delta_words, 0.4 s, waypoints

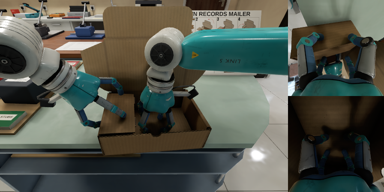R 27 291 276, -7 100 5, -65 -1 -76, 51, tips 0 -32 123, 33 0 123, 0 32 123, -33 0 123. L -89 230 273, 47 81 35, -73 14 67, 82, tips 0 46 123, 46 0 123, 0 -49 123, -47 0 123. Base. Head 1 35. Camera 1049, 0 58 81, 100 0 0

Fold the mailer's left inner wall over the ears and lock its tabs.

R right 1 down 10 near 1 tipleft 1t500500500i509500503m500500500r500500500 L right 3 down 17 away 3 tipaway 1 ccw 3 tipleft 14 open 1t500500500i500500500m500500500r500500500
